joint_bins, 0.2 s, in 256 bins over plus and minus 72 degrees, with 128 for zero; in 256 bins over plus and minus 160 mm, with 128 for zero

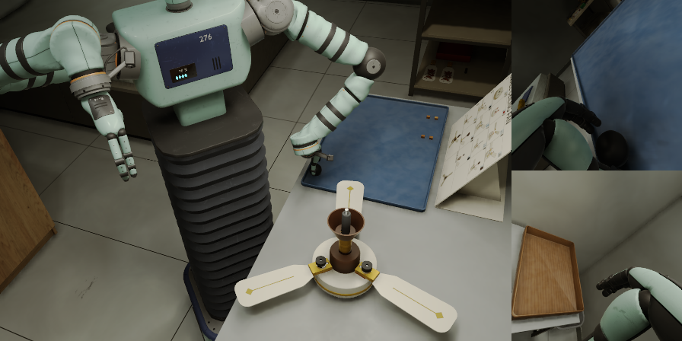R joints 98 78 -65 107 117 -100 84, 471 -239 1410, 0 0 -100, 100 0 0, 81, tips 13 -10 103, 18 89 104, 3 90 105. L joints 33 56 -103 112 83 -93 -111, 90 323 843, 0 0 -100, 79 -61 0, 58, tips 13 -4 105, 18 -74 106, 3 -74 105. Torso joints 446. Base. Camera 1168 -222 1938, -71 22 -67, 38 92 -10

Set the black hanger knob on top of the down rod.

128 128 128 128 128 128 128 255 128 128 128 128 128 128 128 128 128 127 126 128 124 127 130 126 147 128 122 128 128 134 128 128 134 128 128 128 128 128
